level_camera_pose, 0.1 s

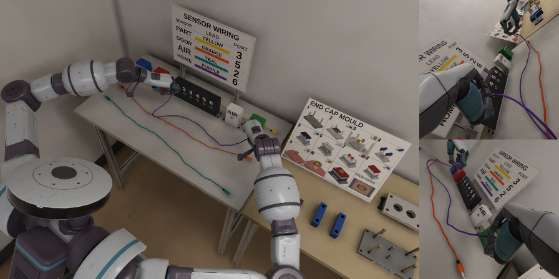R 233 1063 803, 13 93 35, -21 -32 92, 0, tips 24 47 132, 28 66 136, 9 56 79. L -129 1059 1055, 34 90 29, -94 35 2, 0, tips 24 -46 133, 27 -67 135, 9 -55 80. Base. Camera 1183, 4 80 59, 100 -5 0
R558766451513593535479468592000t500500500i500500500m500500500 L468765514534590529406535502000t500500500i500500500m500500500 B500500500

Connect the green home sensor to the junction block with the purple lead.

R557767452505594535464469588000t501506497i501494496 L477767508535591520407533512000t501496498i500504498
